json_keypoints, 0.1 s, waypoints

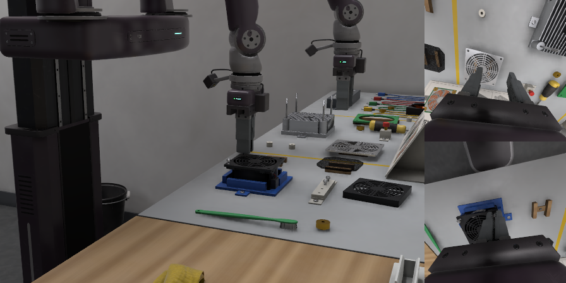R 344 -4 886, -1 0 -100, 1 100 0, 8. L 490 328 937, 1 0 -100, -1 100 0, 55. Base. Camera 722 -1064 1163, -38 89 -23, 92 39 0
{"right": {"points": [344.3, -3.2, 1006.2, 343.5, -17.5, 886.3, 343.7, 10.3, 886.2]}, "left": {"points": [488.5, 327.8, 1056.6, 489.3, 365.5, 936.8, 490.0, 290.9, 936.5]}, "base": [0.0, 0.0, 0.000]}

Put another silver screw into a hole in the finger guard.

{"right": {"points": [344.4, -2.8, 1003.7, 343.7, -12.9, 883.7, 343.9, 7.1, 883.7]}, "left": {"points": [488.5, 327.2, 1056.8, 489.3, 364.9, 936.9, 490.1, 290.3, 936.7]}, "base": [0.2, -0.2, 0.000]}
